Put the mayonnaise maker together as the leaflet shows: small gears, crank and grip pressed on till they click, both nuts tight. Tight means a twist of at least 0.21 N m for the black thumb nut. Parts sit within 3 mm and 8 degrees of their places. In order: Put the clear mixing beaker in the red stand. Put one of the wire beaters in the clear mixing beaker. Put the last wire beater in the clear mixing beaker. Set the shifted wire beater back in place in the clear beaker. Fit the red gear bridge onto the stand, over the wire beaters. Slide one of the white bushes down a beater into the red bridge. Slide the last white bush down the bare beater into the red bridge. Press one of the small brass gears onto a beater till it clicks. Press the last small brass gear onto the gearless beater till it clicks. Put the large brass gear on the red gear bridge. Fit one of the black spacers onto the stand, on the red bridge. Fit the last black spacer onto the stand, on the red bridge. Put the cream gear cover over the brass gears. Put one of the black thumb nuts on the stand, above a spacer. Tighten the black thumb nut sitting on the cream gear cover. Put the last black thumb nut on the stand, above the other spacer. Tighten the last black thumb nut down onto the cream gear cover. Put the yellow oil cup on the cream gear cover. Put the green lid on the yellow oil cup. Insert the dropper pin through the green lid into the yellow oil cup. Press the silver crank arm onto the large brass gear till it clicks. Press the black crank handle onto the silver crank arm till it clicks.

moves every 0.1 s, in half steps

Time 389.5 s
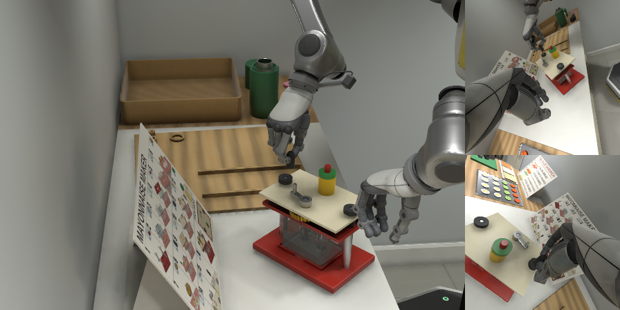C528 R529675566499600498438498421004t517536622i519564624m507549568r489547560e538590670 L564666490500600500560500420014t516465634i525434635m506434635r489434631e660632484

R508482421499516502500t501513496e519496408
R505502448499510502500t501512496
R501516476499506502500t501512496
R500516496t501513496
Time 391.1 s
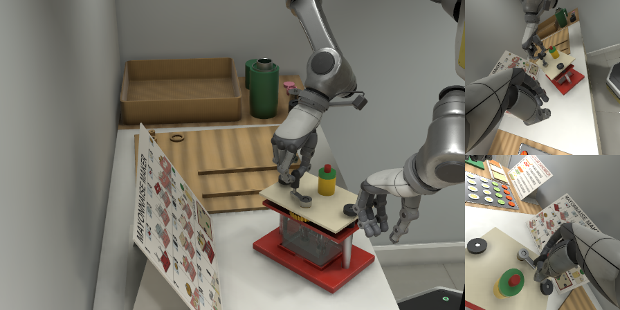C528 R530679554497600496431495427003t517537621i519564623m507549568r489547560e539596658 L564666490500600500560500420014t516465634i525434635m506434635r489434631e660632484

R501508503t504531485
R503508504t504531485
R503510504t504531485
R503510504t503531485
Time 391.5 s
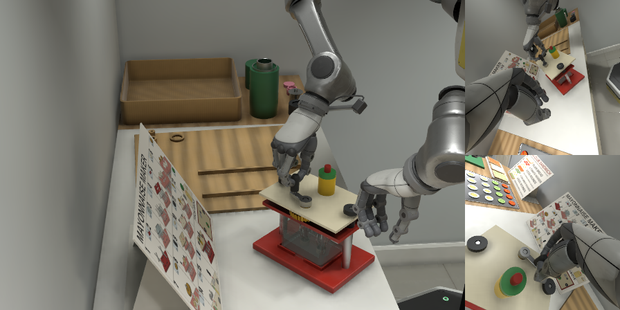C528 R530682554497600496431495427003t517537621i519564623m507549568r489547560e539598658 L564666490500600500560500420014t516465634i525434635m506434635r489434631e660632484

Rt503531485
Rt503531485
Rt503531485
Rt503531485
R502500501t503531485
R502502501t503531485
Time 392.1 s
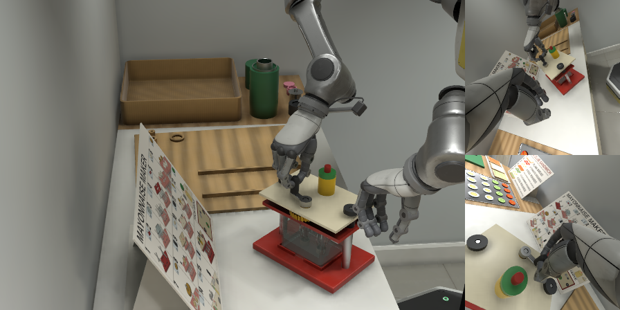C528 R530682554497600496431495427003t517537621i519564623m507549568r489547560e539598658 L564666490500600500560500420014t516465634i525434635m506434635r489434631e660632484

R503506504t503531485
R503510504t503531485
R502512501t503531485
R503514499t503531485
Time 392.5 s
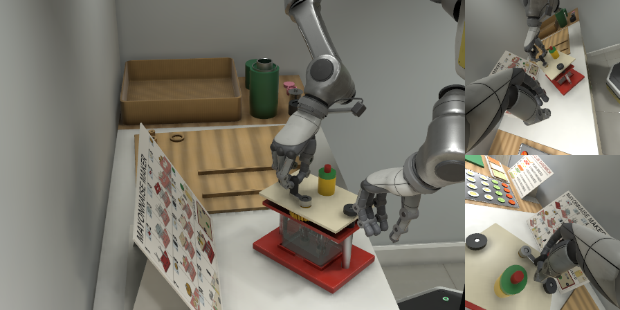C528 R530683555497600495431495428003t517537621i519564623m507549568r489547560e539599658 L564665491500600500560500420014t516465634i525434635m506434635r489434631e660632484

R504516500t503531486
R504518500t503531486i507470480e502508492
R504520500t504531486
Rt504531486
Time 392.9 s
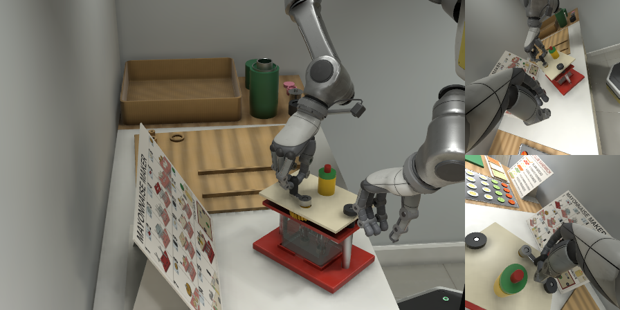C528 R530684555497600495431494428003t517536620i519564623m507549568r489547560e539599658 L564665491500600500560500420014t516465634i525434635m506434635r489434631e660632484

R505518498t504531486
Rt504531486
Rt504531486
R505516498t503529488i506472482
R505504498t502524491i505476486
R505492498502496501500t502520494i504480490
R502490496501486503500t501517494i503483491
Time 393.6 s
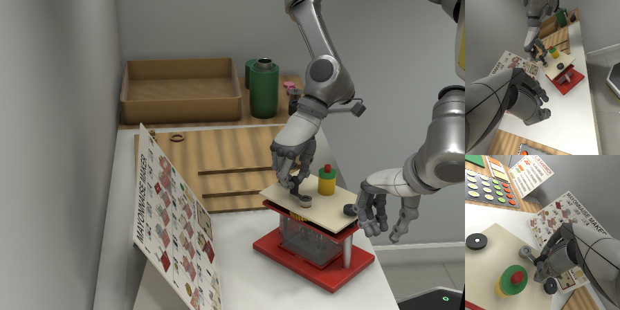C528 R530683554497600496432495427004t517536621i519563623m507549568r489547560e539598658 L564666490500600500560500420014t516465634i525434635m506434635r489434631e660632484

R496494495499474502500t501516495i503484492
R493496496498466499500t501514495i502485492
R493498496498466499500t501513496i502486493
R496496498500478500500t501513496i503487494
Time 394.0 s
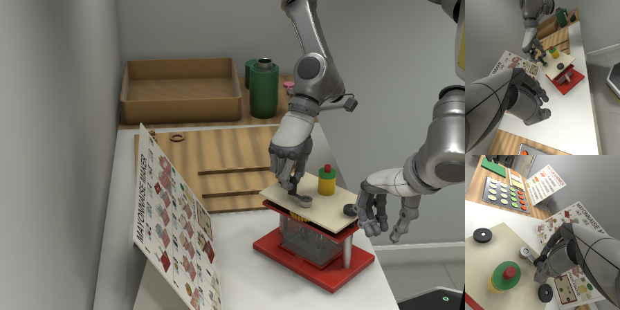C528 R529682553498600495447495416004t517536621i519564623m507549568r489547560e539597660 L564665490500600500560500420014t516465634i525434635m506434635r489434631e660632484

Rt501512496
Rt501512496
Rt501511496i501488494
Rt501511496
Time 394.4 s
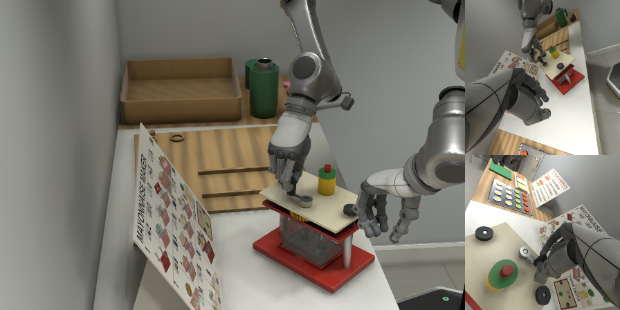C528 R528682552498600495452495412004t517536622i520564624m507549568r489547560e539596660 L564666490500600500560500420014t516465634i525434635m506434635r489434631e660632484

Rt501511496
R500498504t501511496
R500500504t501511496
hold
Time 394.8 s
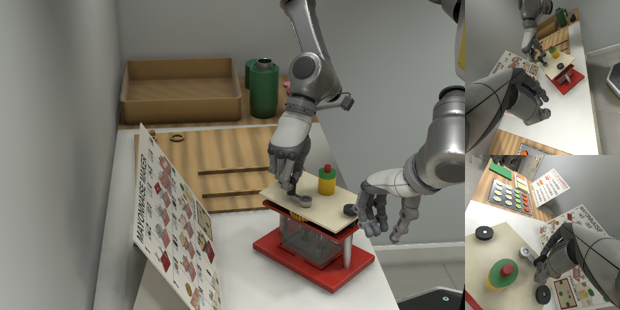C528 R528682553498600495452495412004t517535621i519564624m507549568r489547560e539597660 L564666490500600500560500420014t516465634i525434635m506434635r489434631e660632484

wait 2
Rt501506499i501494498
Rt500499500i500499500
Ri500501500
hold
Rt500500499i500501499
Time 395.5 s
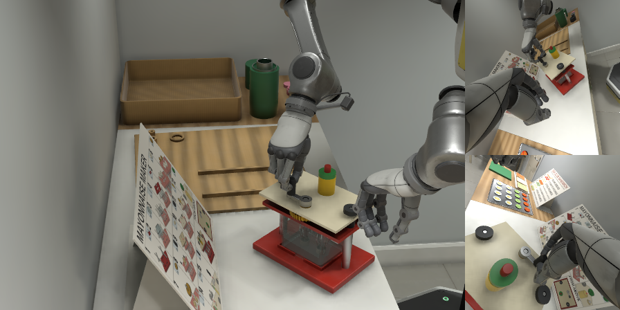C528 R528682553498600495452495412008t517533621i518566624m507549568r489547560e539597660 L564666490500600500560500420014t516465634i525434635m506434635r489434631e660632484

Rt500499500
Rt499495500i499505500m500500501r500500501
Rt499493501i499508500m500499506r500498505
Rt499495501i499506500m500498508r500499505
Rt500499501i500502500m500498508r500499506
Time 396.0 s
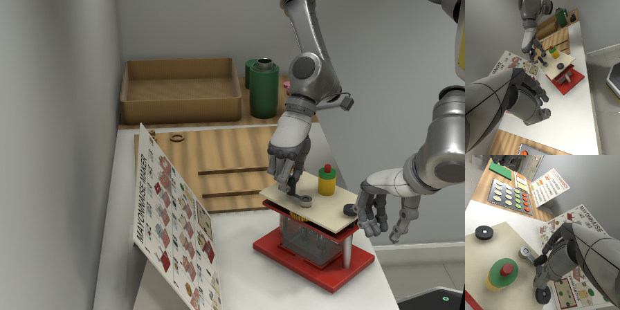C528 R528682553498600495452495412016t516527622i517573624m507547574r489546565e539597660 L564666490500600500560500420014t516465634i525434635m506434635r489434631e660632484

Rt500501500m500500506r500499505
Rr500498505
R503488504m500501503
R503470504r500499502e505472494
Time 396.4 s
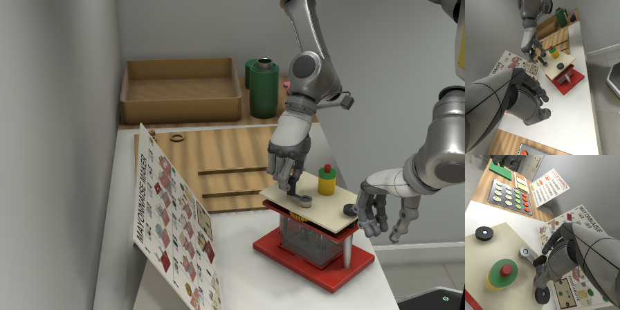C528 R528681553498600495452495412015t516528622i518573624m507547580r489544571e539596660 L564666490500600500560500420014t516465634i525434635m506434635r489434631e660632484

R503446506e509452496
R507426508e512438504
R519420519e512436515
R538426536e511438531
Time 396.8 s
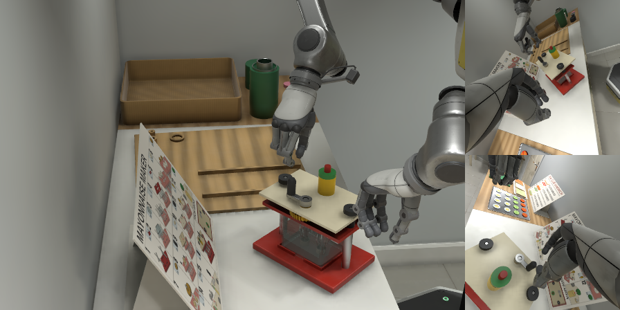C528 R531667555498600495452494412015t516528622i518573624m507547580r489543571e540584663 L564666490500600500560500420014t516465634i525434635m506434635r489434631e660632484

R553436550
R560442558
R559450556
R553456550
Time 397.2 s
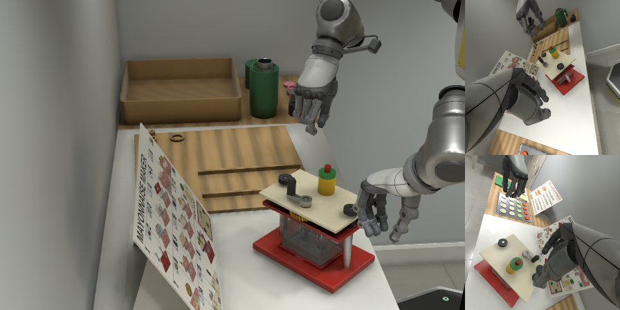C528 R543655566498600494452494412015t516528622i518573624m507547580r489543571e542574673 L564665491500600500560500420014t516465634i525434635m506434635r489434631e660632484

R544464541e513464527
R532474530
R519484519
hold
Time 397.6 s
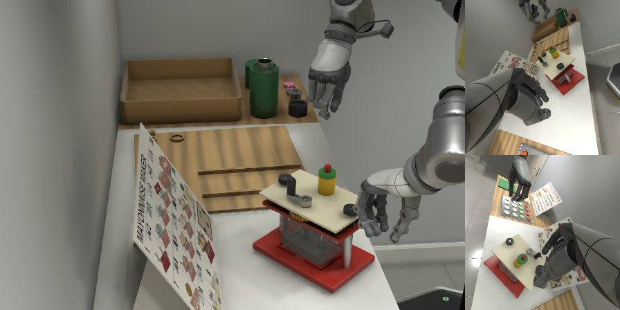C528 R548650571498600495452494412015t516528622i518573624m507547580r489543571e544569678 L564666490500600500560500420014t516465634i525434635m506434635r489434631e660632484

hold
hold
R503498504
hold
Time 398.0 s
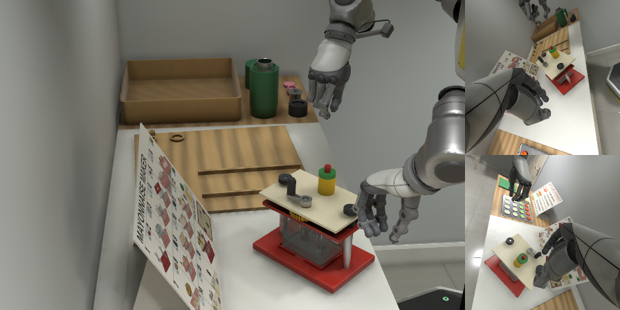C528 R548650571498600495452495412015t516528622i518573624m507547580r489543571e544568678 L564666490500600500560500420014t516465634i525434635m506434635r489434631e660632484

hold
hold
hold
hold
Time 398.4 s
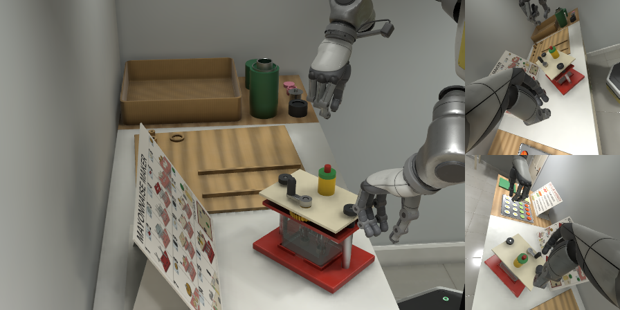C528 R548650571498600495452495412015t516528622i518573624m507547580r489543571e544568679 L564666490500600500560500420014t516465634i525434635m506434635r489434631e660632484

hold
hold
hold
hold
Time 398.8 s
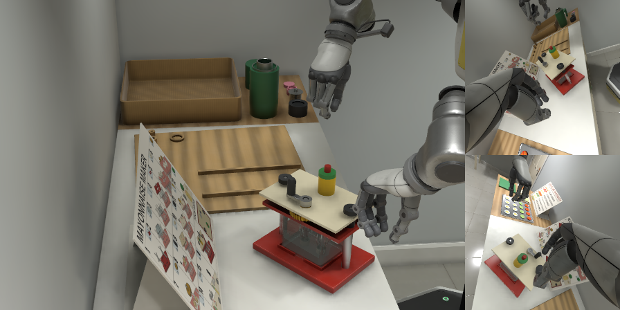C528 R548650571498600495452495412015t516528622i518573624m507547580r489543571e544568679 L564666490500600500560500420014t516465634i525434635m506434635r489434631e660632484

done
